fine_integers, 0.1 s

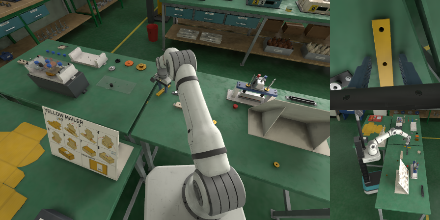R 738 136 14, 0 0 -100, 68 74 0, 44. Base. Head -2 53. Camera -2 147 764, 60 -2 -80, -4 -100 0
73808,13558,1440,11414,29233,-60,4434,0,0,0,-355,9321

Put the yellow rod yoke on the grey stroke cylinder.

73823,13463,1408,11415,29235,-63,434,6,0,0,-337,9324
